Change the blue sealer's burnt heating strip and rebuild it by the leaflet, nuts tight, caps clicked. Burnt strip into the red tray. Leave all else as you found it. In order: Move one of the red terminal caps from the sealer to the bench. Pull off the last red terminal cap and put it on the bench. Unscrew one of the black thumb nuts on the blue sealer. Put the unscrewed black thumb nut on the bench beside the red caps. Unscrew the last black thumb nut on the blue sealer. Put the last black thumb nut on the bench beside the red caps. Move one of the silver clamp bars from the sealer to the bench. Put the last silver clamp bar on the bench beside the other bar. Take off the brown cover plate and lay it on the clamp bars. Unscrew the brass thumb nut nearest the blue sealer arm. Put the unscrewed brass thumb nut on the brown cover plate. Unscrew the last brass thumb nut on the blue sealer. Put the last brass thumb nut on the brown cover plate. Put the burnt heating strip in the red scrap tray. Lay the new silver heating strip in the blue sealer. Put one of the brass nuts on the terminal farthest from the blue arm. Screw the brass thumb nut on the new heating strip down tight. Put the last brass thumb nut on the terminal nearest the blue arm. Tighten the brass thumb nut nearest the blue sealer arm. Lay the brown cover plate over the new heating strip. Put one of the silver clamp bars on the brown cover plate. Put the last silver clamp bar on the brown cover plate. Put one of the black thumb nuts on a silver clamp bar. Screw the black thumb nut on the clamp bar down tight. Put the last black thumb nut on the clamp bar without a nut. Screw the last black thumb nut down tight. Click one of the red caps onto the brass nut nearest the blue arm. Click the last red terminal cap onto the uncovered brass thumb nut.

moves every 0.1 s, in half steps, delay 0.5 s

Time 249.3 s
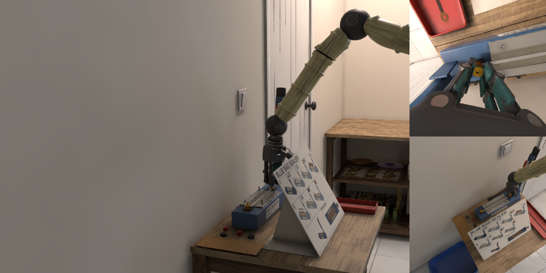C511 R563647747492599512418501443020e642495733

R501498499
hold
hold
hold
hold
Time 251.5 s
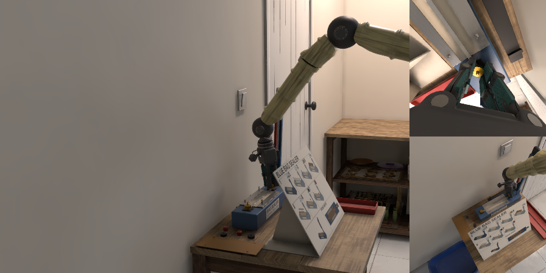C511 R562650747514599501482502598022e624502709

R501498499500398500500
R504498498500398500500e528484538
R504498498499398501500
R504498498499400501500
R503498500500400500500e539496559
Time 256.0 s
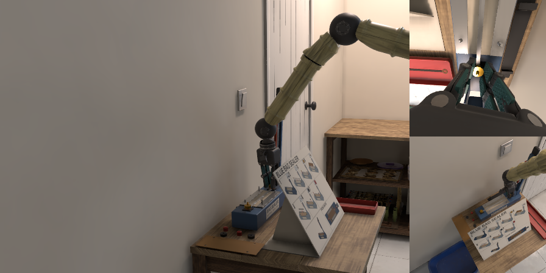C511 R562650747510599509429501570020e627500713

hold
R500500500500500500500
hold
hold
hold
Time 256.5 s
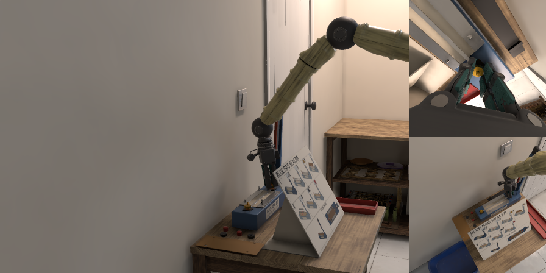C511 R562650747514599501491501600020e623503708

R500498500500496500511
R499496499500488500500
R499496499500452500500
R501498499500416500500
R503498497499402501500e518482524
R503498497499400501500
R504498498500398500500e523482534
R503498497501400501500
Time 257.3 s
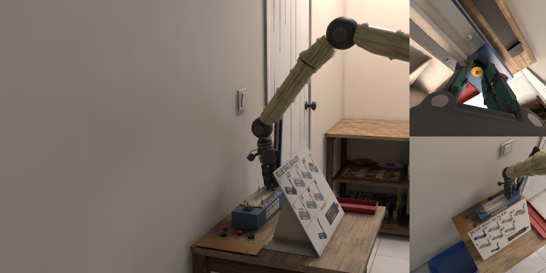C511 R562650748514599502487500599032e623503707

R503500497500400500500
R504498498500398500500e533494553
R503498500499398501500
R504500501500406500485
R503500500500432500500e531508549
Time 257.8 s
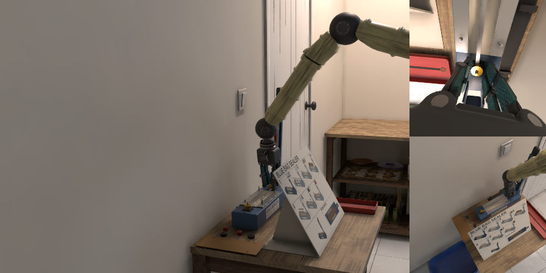C511 R562650747507599512414500551031e628498714

R500498497
R500498497500532500500
R500498497500584500500
R498498496500604500493e458502439
R498498496503610500504e461510444
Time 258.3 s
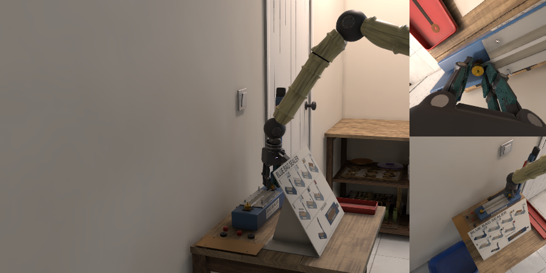C511 R563650747494599513409500458031e637496727

R499496499503612500500
R499496499501610501500
R497496500501610501500e474518461
R497496500503608500500
R497496500503608500500e481518473
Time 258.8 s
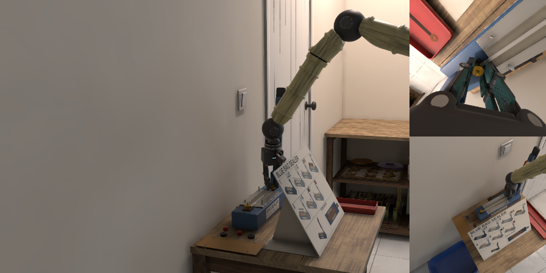C511 R563650747499599513400500494022e633496721

R496496499503600503510
R496496499503560503509
R500498500501508501500
R501498499500454500500
R501498499500416500500
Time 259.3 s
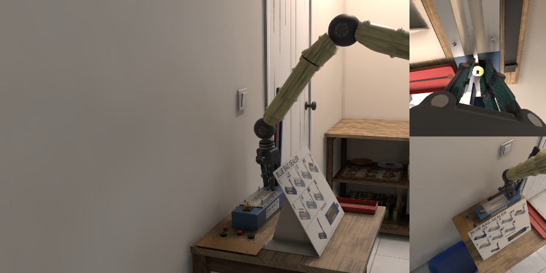C511 R563650748512599507446501584022e625501710

R503498497501402501500e515482522
R504498498501398501500
R504498498500398500500
R503498497500400500500e526486539
R501500499500400500500
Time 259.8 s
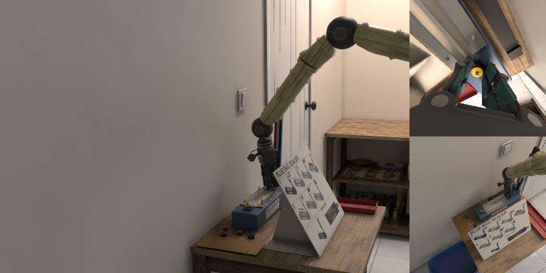C511 R562650747513599503474500597031e624502708

R503498500500400500500
R503498500500400500500e542494561
R504500498500404500485
R501500499500432500500
R501498499500472500500
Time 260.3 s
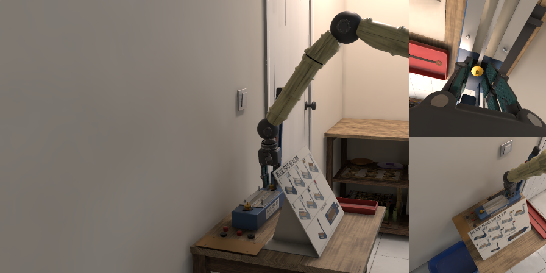C511 R562650747504599513406500533031e629497716

R499498499500532500500
R497498500500584500500
R496498499501606501496e455504436
R496498499501610501500
R497496500501610501500
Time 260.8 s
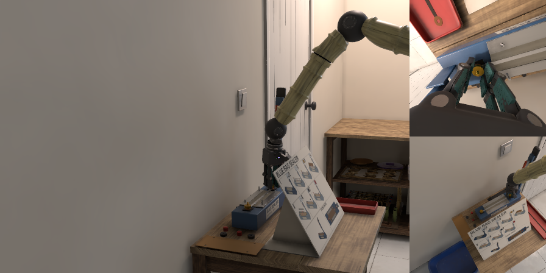C511 R563650747493599512414500449021e639497730

R497496503503610500500e467514450
R496496502503610500500
R497496503504610501500e475518465
R497496503504610501500
R499496501504602501511
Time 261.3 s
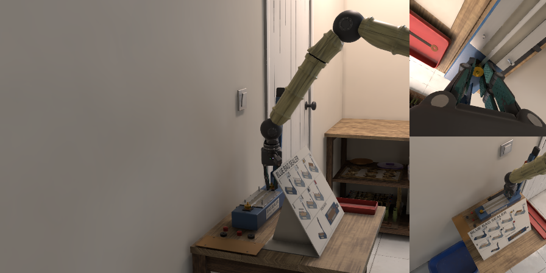C511 R563650747502599513401500515020e631497719

R497496500503562500500
R499498499501508501500
R501498499501456501500
R501498499501418501500e511486515
R503498497500402500500
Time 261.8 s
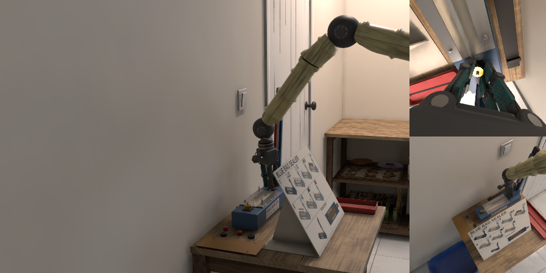C511 R562651747513599504463501593020e625502709

R504498498500398500500e518482524
R503498497501398501500e522482530
R501498499500400500500
R503498497500400500500
R504498498500398500500e536490553
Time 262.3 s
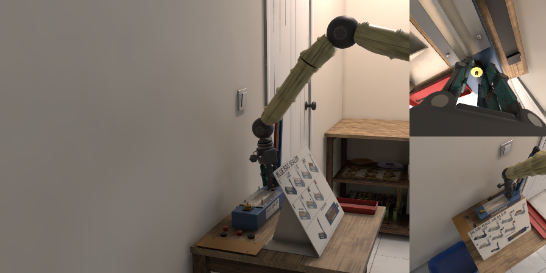C511 R562650747512599506457500590031e624501709

R503498500500398500500
R504500501500406500485
R501500499500432500500
hold
R499498499499532501500e489500488
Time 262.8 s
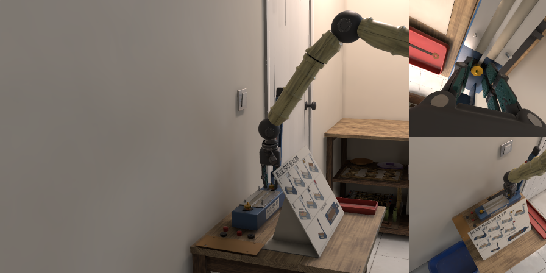C511 R562650747502599514401500514031e630497717

R497498497499584501500
R496498499500606500500e458500436
R496496499503610500496e461506439
R497496500503612500500
R497496500501610501500
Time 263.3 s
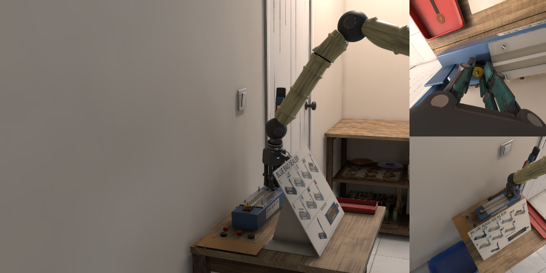C511 R563650747493599512415501447021e638497729

R496496502503612503500e472514456
R497496503504610501500
R497496503503612500500
R497496503503604500500e483516474
R497496500503564500500
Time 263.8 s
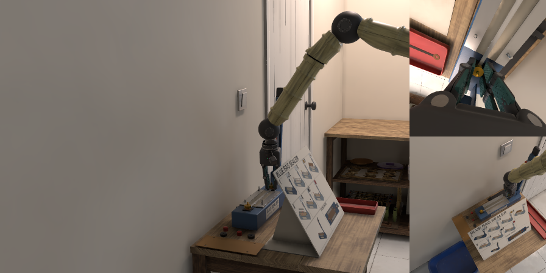C511 R563651747506599512406501535020e629498716

R497496500504524501500
hold
hold
R497496500500498500511
R499496499500488500500
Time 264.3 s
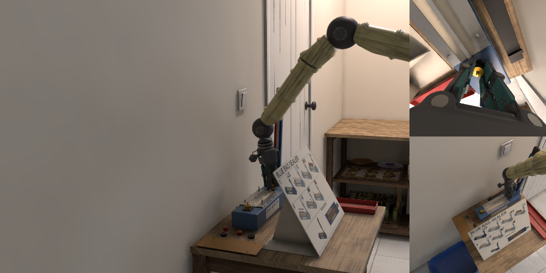C511 R562651747514599501481502598020e624503708

R499496499501454501500
R501498496501418501500e512484516
R501498496500402500500
R503498500500398500500
R504498498500400500500
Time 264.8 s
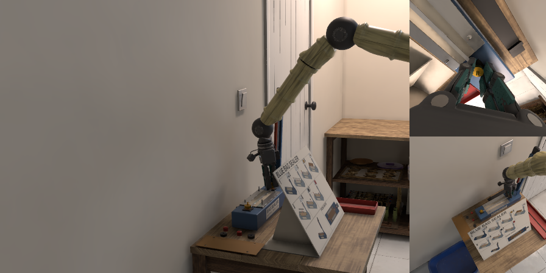C511 R562651748514599501490501599021e623503707

R501498496500400500500e526484539
R503498497500400500500
R503498500499400501500
R503498500499398501500e541498563
R503500500500404500485
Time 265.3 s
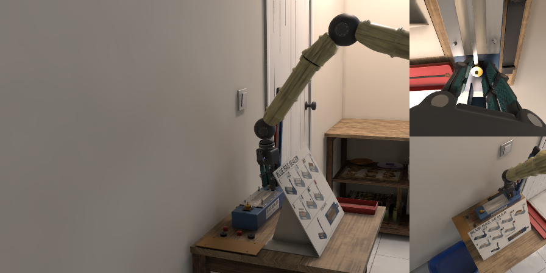C511 R562651747509599511425500566031e626499711

R503500500500432500500
R501498499500472500500
R500498497500532500500e486500482
R498498496500584500500
R498498496500606500493
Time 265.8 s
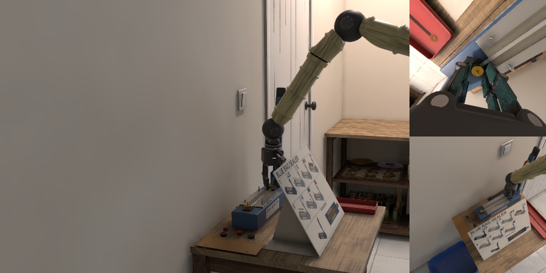C511 R563650747496599513403500475031e635496725

R498498496503610500504e460510440
R497498497503610500500
R499496499501610501500
R497496500501610501500
R497496500501608501500e477518469
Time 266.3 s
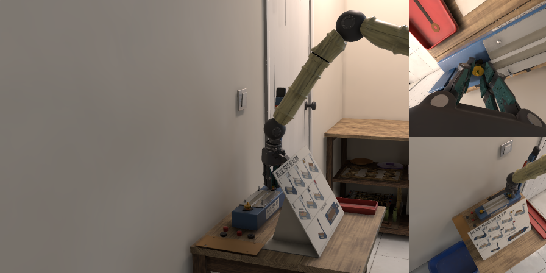C511 R563651747496599513403500474022e635496725

R497496500503608500500
R496496502503602500510e485516478
R496496499503560503509
R499498499503508503500
R501498499501456501500
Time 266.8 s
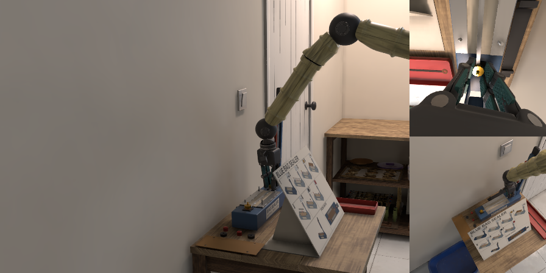C511 R563651747510599509430501571022e626500711

R503498497500416500500
R503498497500400500500e515484522
R503498500500398500500
R504498498500400500500e522482530
R503498497501400501500
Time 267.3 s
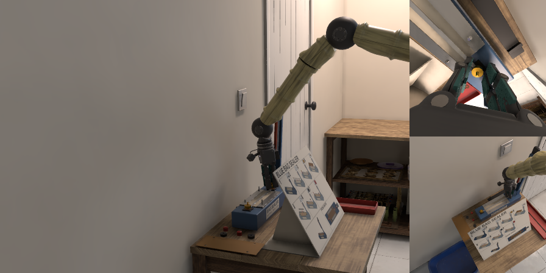C511 R562651747513599502487500599031e623503707

R503500497500400500500e530488545
R501498499500398500500
R503498500500398500500
R504500498500406500485e544502565
R501498499500432500500
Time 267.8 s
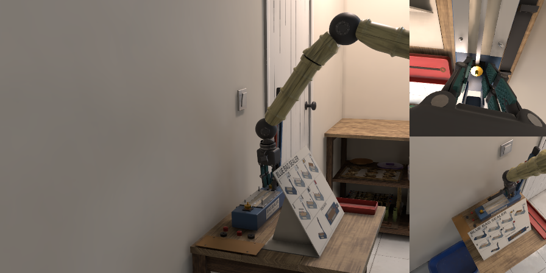C511 R562650747507599512414500551032e628498713

R501498501500472500500
R499498499500532500500
R497498500500584500500
R496498499501606501496
R496498499501610501500e459508437
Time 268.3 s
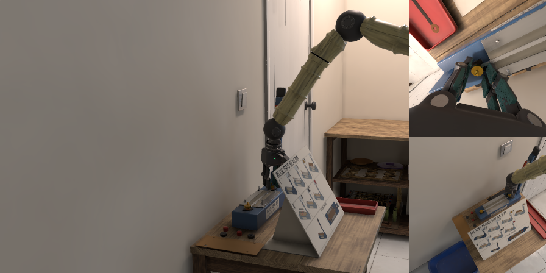C511 R563650747494599513409500458031e637497728

R497498500501612501500e464514447
R499496501503612500500
R499496501503610500500e472514456
R497496500504612501500
R499496501504612501500e480516469
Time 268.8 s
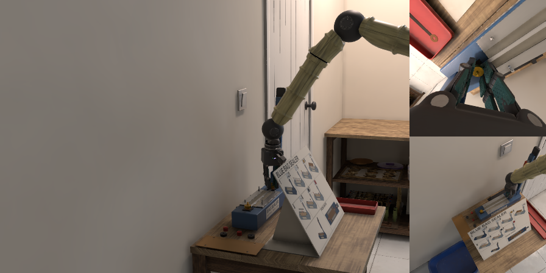C511 R563651747500599513400500494020e633496721

R499496501503602500500
R499496501503564500500
R497496500503522500500
hold
R499496499501502501500
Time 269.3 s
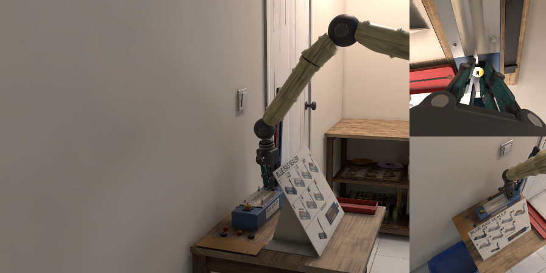C511 R562651747512599506445501584020e625501710

hold
R499496499501502501511
R499496499501498501500
R499496499500488500500
R501498499500452500500
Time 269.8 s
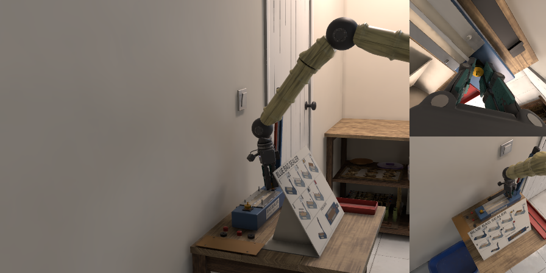C511 R562651747514599501490501600020e623503707

R501498499500418500500e512486516
R503498497500402500500
R503498497500398500500
R503498497500400500500e522484533
R501498499500400500500
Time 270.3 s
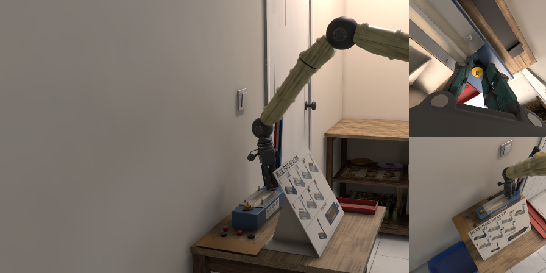C511 R562650747514599502486500599031e623503707

R504500498500398500500
R503498497499398501500e536490553
R501498499499398501500
R504500501500406500485e544502565
R503500500500434500500
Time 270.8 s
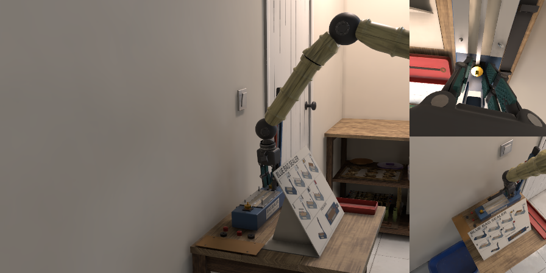C511 R562650747507599512414500551031e627498713

R501500499500472500500
R499498499500532500500
R497498497500584500500
R497498497501606501493e456502435
R497498497501610501504
